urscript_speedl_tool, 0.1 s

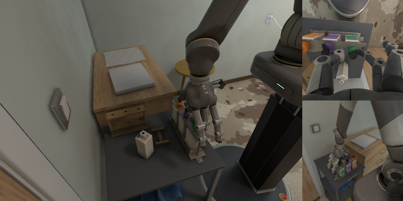R 137 451 423, 3 100 -6, 29 -7 -95, 23, tips 0 -24 175, 30 95 176, 0 22 178, -30 95 176. Base. Camera 1461, -4 62 78, 100 7 0

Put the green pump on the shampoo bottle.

speedl(in_tool([0.000, 0.000, 0.000, 0.01, 0.07, -1.02]), a=5)
rq_move(241)
set_thumb([0.000, 0.000, 0.000])
set_index([0.000, 0.000, 0.000])
set_middle([0.000, 0.000, 0.000])
set_ring([0.000, 0.000, 0.000])
set_base([0.000, 0.000, 0.00])
